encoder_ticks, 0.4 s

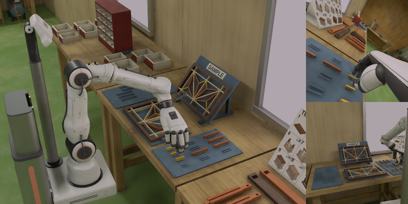R joints -4 -2 120 -70 85 86, 492 -131 61, -1 -9 -100, 2 -100 9, 12, tips 22 50 176, 34 83 178, 9 83 178, -14 57 94, -30 55 85. Torso joints 329. Base. Camera -161 -1535 1233, 30 80 -51, 93 -36 -2
2008,2029,3408,1253,3015,3027,12,22,50,176,34,83,178,9,83,178,-14,57,94,-30,55,85,329,0,0,2048

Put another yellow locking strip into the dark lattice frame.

2037,2012,3446,1246,2931,3034,12,22,50,176,34,83,178,9,84,178,-14,57,93,-30,55,84,329,0,0,2048
